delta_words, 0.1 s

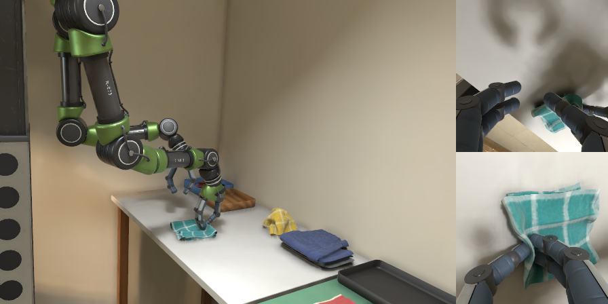R -51 544 1387, -23 97 -12, -86 -26 -44, 0, tips 0 -10 147, 12 5 148, -12 6 147. L -154 465 1505, -4 99 -17, 98 0 -20, 28, tips 0 23 145, 12 -22 146, -12 -22 146. Base. Camera 1376, 1 20 98, 100 -6 0

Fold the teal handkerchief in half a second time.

R up 2 open 16t500489498i500514498m500515499 L right 0 close 1t500500500i500500500m500500500 B500500500
